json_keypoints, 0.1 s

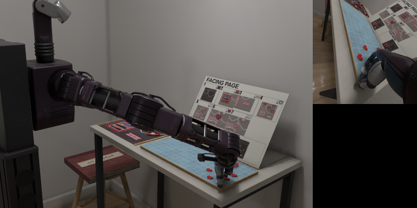R 361 -546 12, 1 1 -100, 77 64 2, 17, tips 14 19 91, 14 60 92, 5 36 63, -8 34 55, -18 33 50. Base. Camera -481 -1122 564, 67 69 -27, 72 -69 1
{"arm": {"points": [359.8, -546.7, 131.9, 346.9, -557.4, 11.6, 375.6, -533.8, 12.2], "thumb": [14.0, 18.6, 90.9], "index": [13.9, 60.3, 91.6], "middle": [4.9, 36.3, 62.7], "ring": [-8.1, 33.7, 55.3], "little": [-18.2, 32.9, 50.0]}, "base": [0.0, 0.0, 0.000]}

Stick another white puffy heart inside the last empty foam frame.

{"arm": {"points": [359.9, -546.1, 129.5, 346.9, -556.8, 9.2, 375.8, -533.0, 9.8], "index": [14.2, 60.5, 91.1], "middle": [5.0, 36.3, 62.8], "ring": [-8.1, 33.8, 55.9], "little": [-18.0, 32.9, 50.1]}}
